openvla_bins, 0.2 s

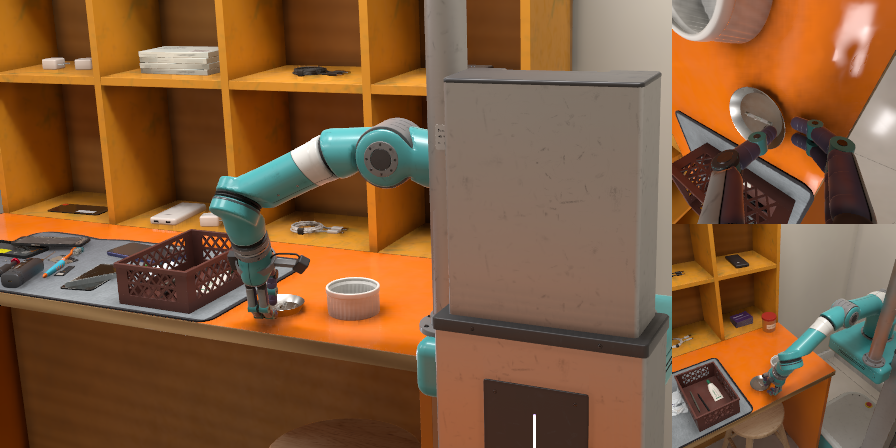R -109 134 1839, 17 74 65, -23 67 -70, 14, tips 0 -15 122, 10 14 123, -10 14 123. Camera 635, -5 -96 -26

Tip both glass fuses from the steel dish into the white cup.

128 131 130 128 128 128 34 128 128 128 128 128 128 128 128 128
